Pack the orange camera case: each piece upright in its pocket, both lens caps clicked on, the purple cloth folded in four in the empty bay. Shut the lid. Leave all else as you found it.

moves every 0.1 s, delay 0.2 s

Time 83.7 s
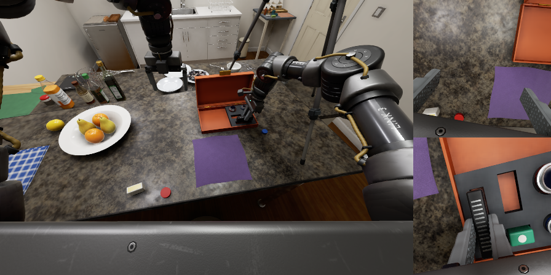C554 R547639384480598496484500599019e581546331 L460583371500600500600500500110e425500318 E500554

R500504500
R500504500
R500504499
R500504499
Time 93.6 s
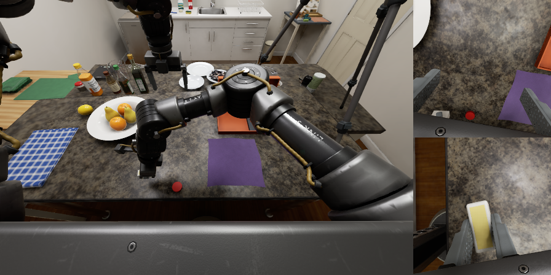C554 R435632303464593492480500598025e517552324 L460583371500600500600500500110e424499318 E500554

B500500459
B500500476
hold
L493499497
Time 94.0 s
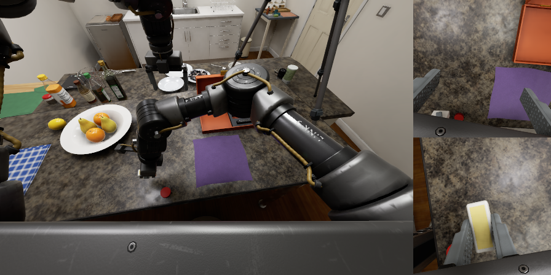C554 R435632303463592492480500598025e516552323 L460583371499600500600501500110e423499317 E500554

hold
R500500500
hold
hold
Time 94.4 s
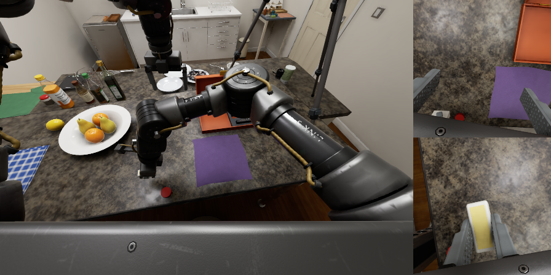C554 R436632303464593492480500598025e519552324 L460583371500600500600500500110e426499319 E500554

hold
R498500499
hold
L499500500
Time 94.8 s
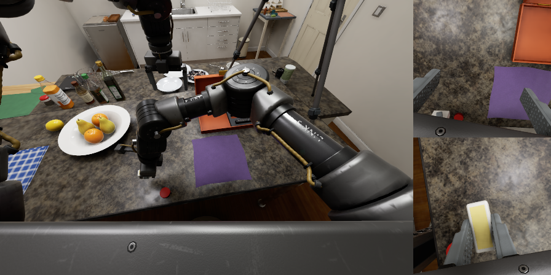C554 R435632303463593492480500598025e517552324 L460583371500600500600500500110e424499318 E500554

hold
R506499504
R513499510
R524500521
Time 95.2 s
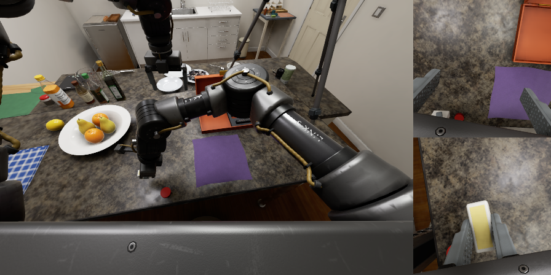C554 R435632303463593492480500598025e518552324 L460583371500600500600500500110e425499318 E500554

R534500531
R542500538500501500500
R546500540
R547500540
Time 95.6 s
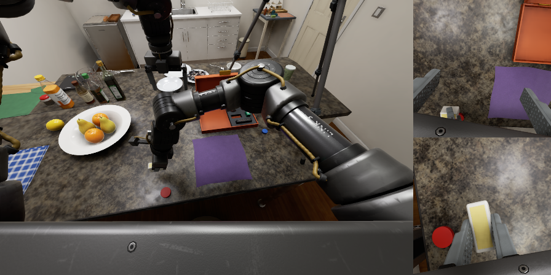C554 R445632312463593492480500598025e527552328 L460583371500600500600500500110e425499318 E500554

R547500540
R545500540500501500500
R545500540
R546500541
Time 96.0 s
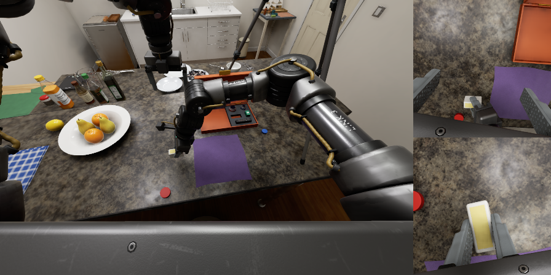C554 R463632328463593493480500598025e546551332 L460583371500600500600500500110e425499318 E500554

R547500541
R546499541500501499500
R545499540
R545500540
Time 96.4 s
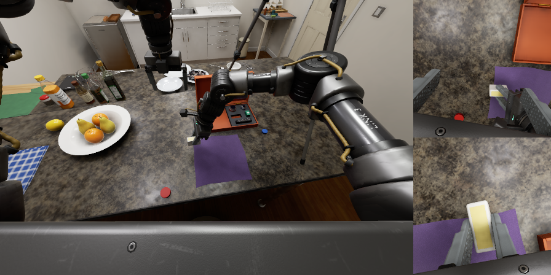C554 R482632344463593493481500598025e563549333 L460583371500600500600500500110e425499318 E500554

R546500540
R546500541500501500500
R546500541
R545500540
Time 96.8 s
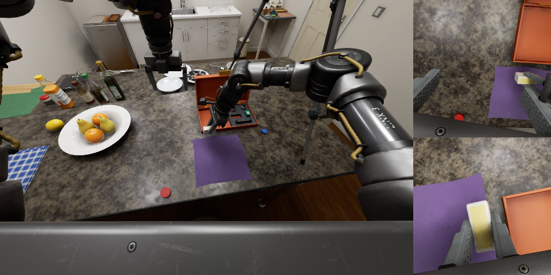C554 R500632360463593493482500598025e574548333 L460583371500600500600500500110e425499318 E500554

R545499540501501500500
R545500540
R546500541
R544501540
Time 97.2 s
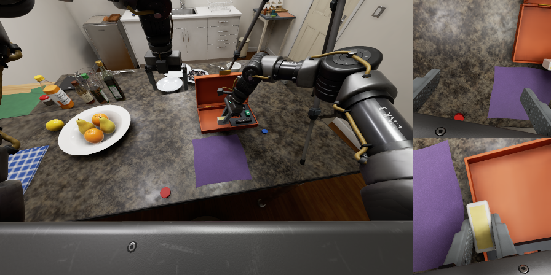C554 R518632376463593494483500599025e578546332 L460583371500600500600500500110e425499318 E500554

R543503539500501500500
R534506531
R522511521
R511511510501500499500
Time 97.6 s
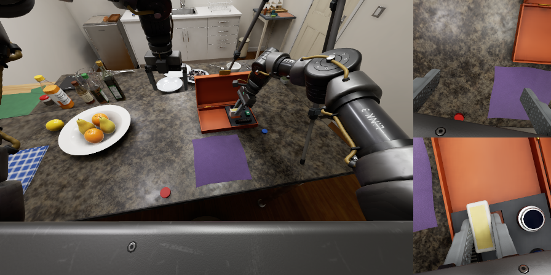C554 R535633392462592494484500599025e572548333 L460583371500600500600500500110e425499318 E500554

hold
hold
hold
hold
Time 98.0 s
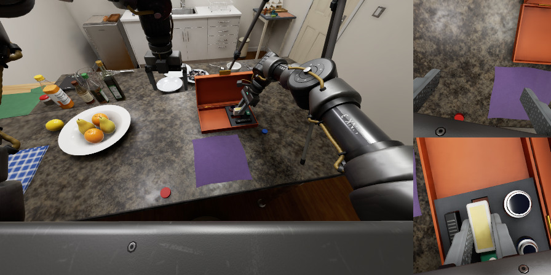C554 R540636396463593494484500599025e566554333 L460583371500600500600500500110e425499318 E500554

R495505499
R492510499
R493510499
R497507499
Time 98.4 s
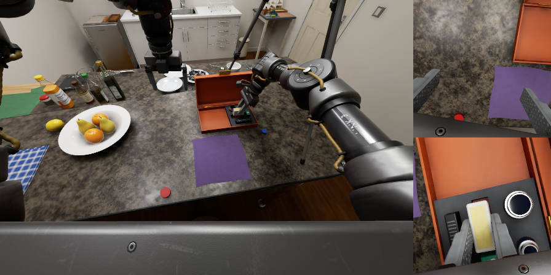C554 R539637396463593494484500599025e565554333 L460583371500600500600500500110e425499318 E500554

R500504499
R500504499
R500504500
R500504500
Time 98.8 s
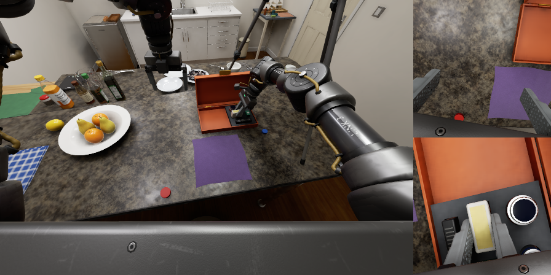C554 R538640395463593494484500599025e564557333 L460583371500600500600500500110e425499318 E500554

R500504500
R500504500
hold
hold
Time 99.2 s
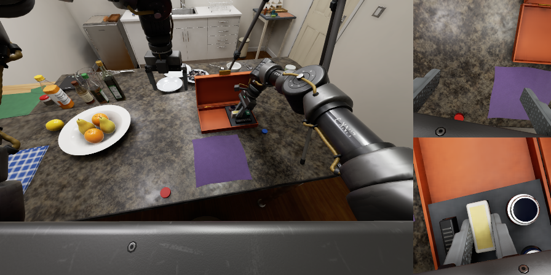C554 R538642395463593494484500599025e564558333 L460583371500600500600500500110e425499318 E500554

hold
R500502500
R500504500
R500506499
R500505500500500500510
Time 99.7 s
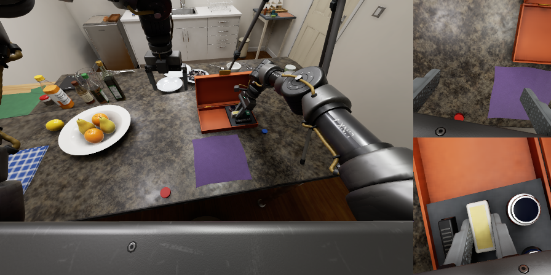C554 R538643395463593494484500599025e563559333 L460583371500600500600500500110e425499318 E500554

R500503500500500500508
hold
hold
R499499499
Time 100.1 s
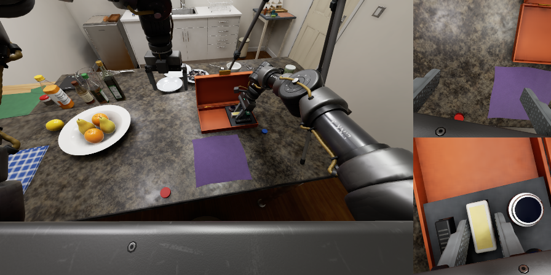C554 R538645396463593494484500599035e562561333 L460583371500600500600500500110e425499318 E500554

R500491500
R499481499
R495473493
R488472484
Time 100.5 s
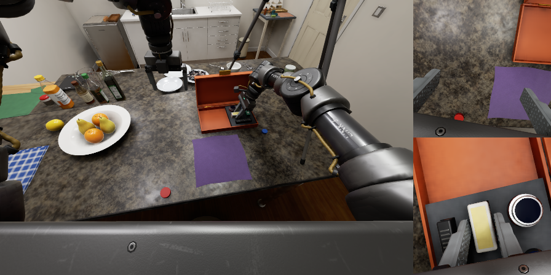C554 R538643395463593494484500599033e563560333 L460583371500600500600500500110e425499318 E500554

R478480471
R469490460499499500529
R464497454
R463499454
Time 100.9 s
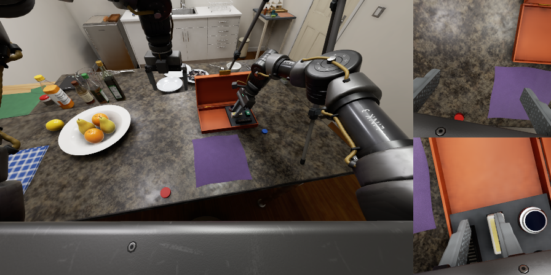C554 R531634388463593494484500599033e573549333 L460583371500600500600500500110e425499318 E500554

R463500454
R462501453
R463501453500500501500
R463500453
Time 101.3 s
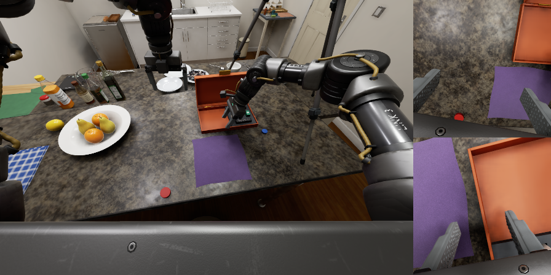C554 R517633370463593494484500599062e582548331 L460583371500600500600500500110e425499318 E500554

R463500453
R463500453
R463500454
R462500454
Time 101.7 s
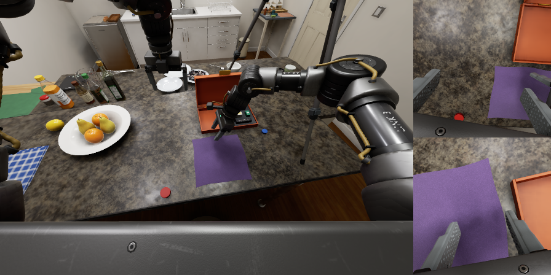C554 R502634351463593494484499599062e582550331 L460583371500600500600500500110e425499318 E500554

R463500455
R464501454
R464500454
R463500454
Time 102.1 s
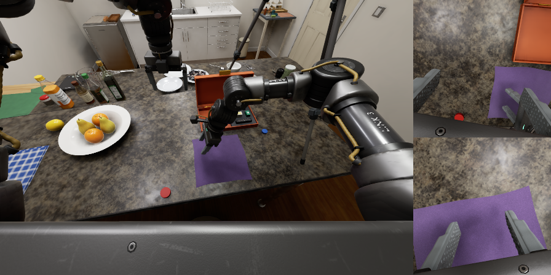C554 R488634333463593494484500599062e574552332 L460583371500600500600500500110e425499318 E500554

R463500455
R463500454
R463500454
R463500454
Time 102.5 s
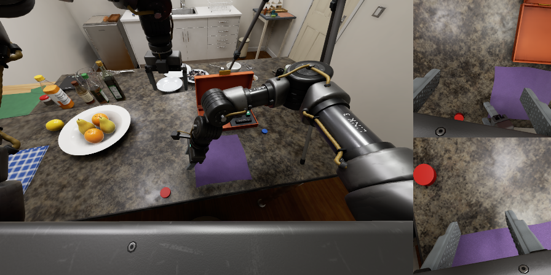C554 R473634315463593494484500599062e559555333 L460583371500600500600500500110e425499318 E500554

R465500455
R468500459500501500500
R474500468
R482500477e472498491
